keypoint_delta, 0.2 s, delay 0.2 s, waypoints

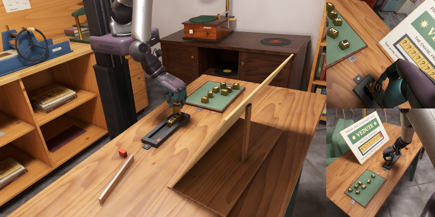R 10 459 852, 0 100 0, 94 1 -34, 11, tips 15 28 124, 16 63 125, 7 45 63, -10 43 56, -22 41 51. Base. Camera 528, -4 48 87, 100 9 0

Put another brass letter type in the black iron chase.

R466501449512500500488500499t502518495i502483494m500499500r500500500l501499500
